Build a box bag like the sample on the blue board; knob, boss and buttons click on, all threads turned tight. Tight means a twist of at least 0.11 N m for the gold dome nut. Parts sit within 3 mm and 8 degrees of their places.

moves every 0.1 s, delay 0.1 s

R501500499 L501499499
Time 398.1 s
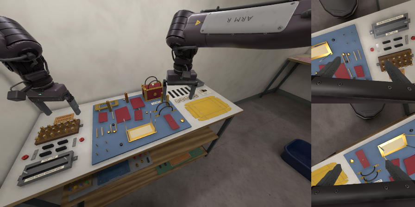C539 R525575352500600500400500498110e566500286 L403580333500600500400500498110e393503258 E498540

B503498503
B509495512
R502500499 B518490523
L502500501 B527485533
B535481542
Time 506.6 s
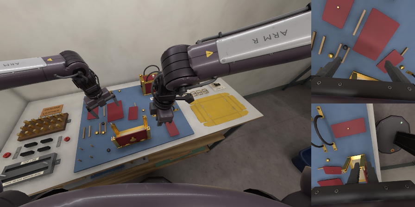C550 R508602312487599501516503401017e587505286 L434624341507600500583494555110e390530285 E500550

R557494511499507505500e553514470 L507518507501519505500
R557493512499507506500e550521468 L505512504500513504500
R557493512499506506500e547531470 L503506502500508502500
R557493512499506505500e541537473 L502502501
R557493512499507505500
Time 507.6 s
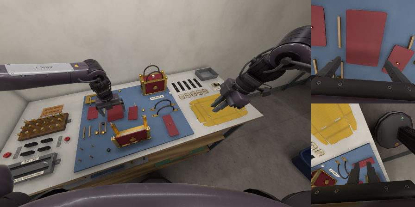C549 R567595325467594503493500400017e624530256 L437632345500600500595500530110e395532292 E500550

R514497503500502500500
R506498500
R501498499500500500500
Re498494502
hold
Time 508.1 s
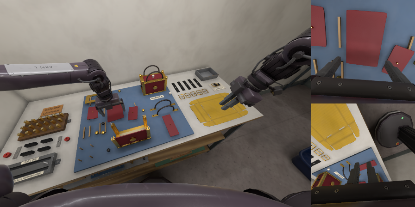C549 R573594326466594503491500400017e625530255 L437632345500600500595500530110e395532292 E500550

hold
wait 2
L499500498
R498499499 L498500498
hold
hold
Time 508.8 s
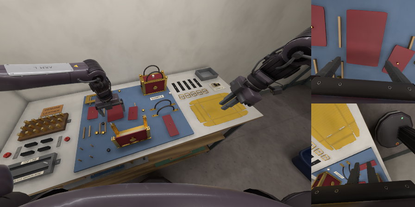C550 R573594327466594503491500400017e624530255 L437632345500600500595500530110e394532292 E500550

L499499499
hold
L499500499
L499503499
L499507499
L500512499
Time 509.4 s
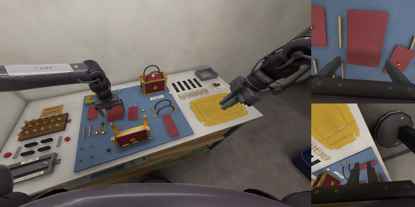C549 R573594327466594503491500400017e624530255 L436634345500600500595500530110e395533292 E500550

L500516498
L499517498
L499514499501501500500e501512504
L499509499e499512502
R499500498 L499505499e500510502
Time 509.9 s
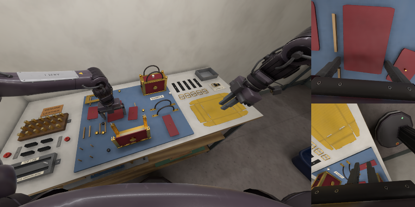C550 R573594327466594503491500400017e624530255 L436642345500600500596500529110e395537293 E500550

hold
hold
L500500499500500500460
L500500499500500500460
L500500499500500500460
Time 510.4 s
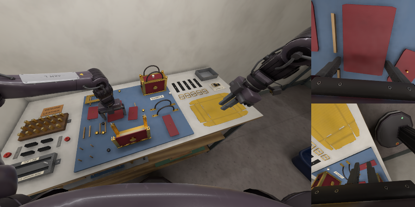C549 R573594327466594503491500400017e624530255 L436642345500600500596500529110e394539293 E500550

hold
L499500499500500500460
L498500499500500500490
L499500499500500500490
L499500499500500500490
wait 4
R494498499501498500513 L499494499
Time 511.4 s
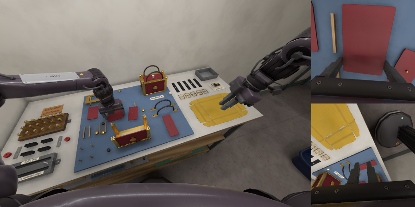C549 R573594327466594503491500400017e624530255 L436642345500600500596500529098e394539293 E500550

R487496499502496500500 L500487498
R477493500504493499500 L502478498500501498500
R467489500507489499500 L505471496498503496500
R455486500508485499500 L513469492495507491500
R447485501509482499500e483477520 L520471488493512486500
